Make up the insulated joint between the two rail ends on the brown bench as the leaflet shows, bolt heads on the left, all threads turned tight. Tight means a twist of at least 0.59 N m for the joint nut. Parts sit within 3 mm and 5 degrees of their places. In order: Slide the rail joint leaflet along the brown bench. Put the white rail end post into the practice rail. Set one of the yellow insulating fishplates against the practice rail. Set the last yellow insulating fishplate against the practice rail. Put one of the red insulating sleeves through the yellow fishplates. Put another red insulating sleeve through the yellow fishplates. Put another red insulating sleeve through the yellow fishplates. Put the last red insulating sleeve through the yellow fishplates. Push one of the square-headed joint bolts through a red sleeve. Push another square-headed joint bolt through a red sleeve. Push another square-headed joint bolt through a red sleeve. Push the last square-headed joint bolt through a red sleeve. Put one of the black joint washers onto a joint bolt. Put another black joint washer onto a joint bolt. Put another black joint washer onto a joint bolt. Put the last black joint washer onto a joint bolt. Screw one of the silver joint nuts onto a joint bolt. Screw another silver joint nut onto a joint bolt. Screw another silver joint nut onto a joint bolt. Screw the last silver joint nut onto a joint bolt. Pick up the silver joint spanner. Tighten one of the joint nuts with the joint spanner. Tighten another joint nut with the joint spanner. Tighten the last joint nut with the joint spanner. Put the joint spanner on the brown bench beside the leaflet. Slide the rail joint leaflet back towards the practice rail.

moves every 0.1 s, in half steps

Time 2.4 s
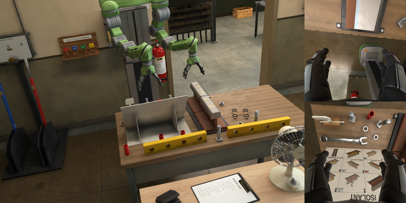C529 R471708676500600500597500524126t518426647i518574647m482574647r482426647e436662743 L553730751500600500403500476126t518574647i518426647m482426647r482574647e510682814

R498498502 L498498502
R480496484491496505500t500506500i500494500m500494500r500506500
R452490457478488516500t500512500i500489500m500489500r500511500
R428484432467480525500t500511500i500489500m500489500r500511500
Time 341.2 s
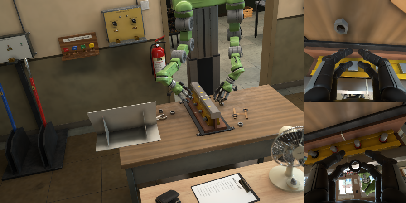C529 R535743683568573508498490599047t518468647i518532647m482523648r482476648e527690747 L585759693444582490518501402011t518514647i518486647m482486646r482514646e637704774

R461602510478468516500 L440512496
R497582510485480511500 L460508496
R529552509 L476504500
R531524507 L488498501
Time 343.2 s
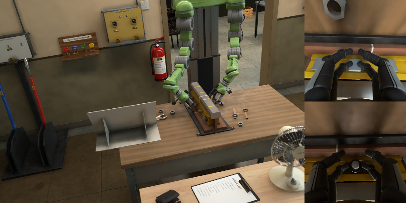C529 R542762686560579510483500599047t518469647i518532647m482523648r482476648e532702750 L577761692442581491516500401011t518514647i518486647m482487647r482513647e634704772

hold
R502500502 Lr500503501
Lm500497501
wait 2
Rm500497499r500503499 Lr500503502
Rm500499500r500501500
Rt500499500i500501500m500501500r500499500
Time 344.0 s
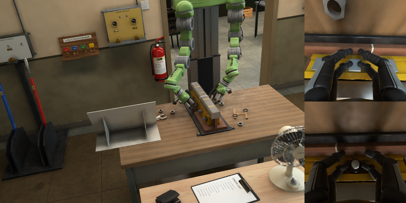C529 R543762686560579511483500599047t518469647i518532647m482524648r482476648e532702751 L577761692442581491516500401011t518514647i518486647m482486646r482513646e634704772

Rt500498500i500502500m500502500r500498500
Rt500497500i500503500m500502500r500498500 Lm500497501
Rt500496500i500504500m500503500r500497500
Rt500498500i500503500m500504500r500495500 Lr500504502
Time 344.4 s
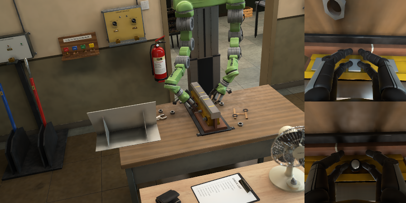C529 R543762686560579511483500599053t518466647i518534647m482526648r482474648e532702751 L577761692442581491517500401011t518514647i518486647m482486646r482513646e634704772

Rt500501500i500500499m500508499r500492499
Ri500498500
Rr500496499 Lm500497502
R492500501499500508500t500501500m500501500r500499500
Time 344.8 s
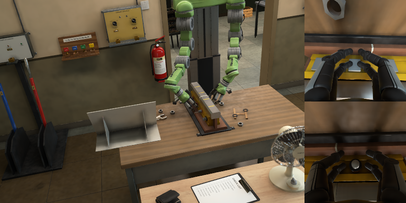C529 R543762686560579511483500599052t518466647i518534647m482534647r482466647e532702751 L577761692442581491517500401011t518514647i518486647m482486646r482513646e634704772

R480500498496500520500 Lm500496502r500505502
R478500496496500524500m500499500
R486500499
hold
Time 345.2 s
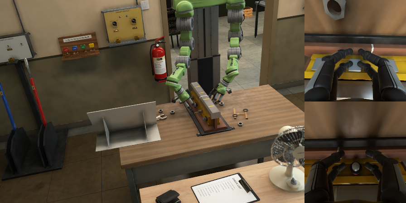C529 R540762686550586509483500599051t518467647i518533647m482533647r482466647e534703753 L577761692442581491516500401011t518514647i518486647m482487646r482514646e634704772

hold
R496500500
Rt500506500i500494500m500494500r500506500
Rt500512500i500489500m500488500r500512500
Rt500513500i500488500m500487500r500513500 Lr500505503
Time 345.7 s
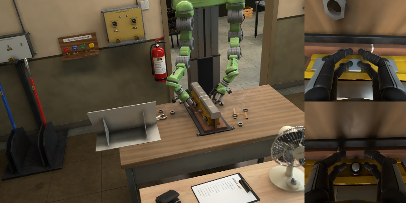C529 R540762685550586509483500599040t518473647i518528647m482528647r482471647e534703753 L577761692442581491516500401011t518514647i518486647m482486646r482514646e634704772

Rt500513500i500487500m500487500r500513500 Lm500495502
Rt500503499i500494499m500495499r500506499 Lr500506503
Rt500505498i500492497m500492497r500508497
Rt500503500i500498500m500497500r500503500
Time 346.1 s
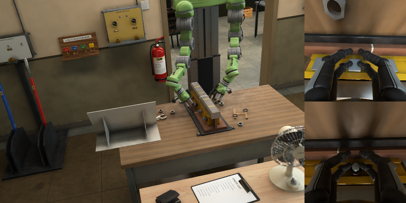C529 R540762686550586509483500599018t518483646i518517646m482517646r482483646e534703753 L577761692442581491517500401011t518514647i518486647m482486647r482513647e634704772

Ri500497501m500501501r500504501
Rt500502501i500498501m500501500r500498501 Lr500507502
Rt500502499i500497499m500495498r500504498
Rt500506497i500491496m500487495r500511495
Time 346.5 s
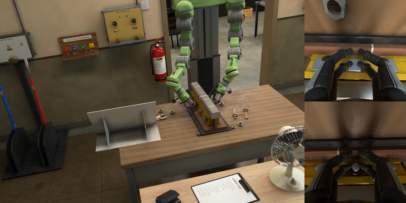C529 R540762686550586509483500599011t518487646i518514646m482517647r482485647e534703753 L577761692442581491516500401011t518514647i518486647m482486647r482513646e634704772

Rt500511495i500485493m500480492r500518492
Rt500510495i500486493m500480491r500519491
Rt500506497i500491496m500481492r500518492
Rt500499501i500501501m500490497r500509497 Lm500494502r500507503
Rt500494502i500507503m500496499r500503499
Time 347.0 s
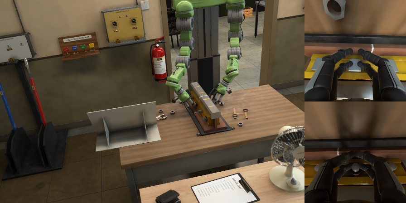C529 R540762686550586509483500599000t518493643i518506643m482515646r482486646e534703753 L577761692442581491516500401011t518514647i518486647m482487646r482514646e634704772

Rt500495502
Rt500499501i500502501m500493498r500506498
Rt500506498i500492497m500485494r500514495
Rt500510495i500487493m500480491r500519491 Lr500508503
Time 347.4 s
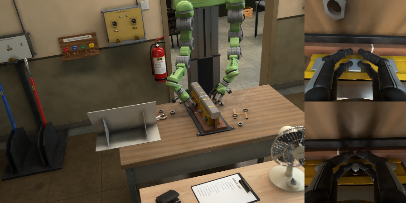C529 R540762686550586509483500599002t518491645i518509644m482515646r482486646e534703753 L577761692442581491516500401011t518514647i518486647m482486647r482514646e634704772

Rt500507496i500489494r500518492
Rt500501499i500497499m500486494r500513495
R500498502t500494502i500508503m500496499r500503499
R506496503 Lm500493502
R512498503t500498501i500504501m500493497r500506498
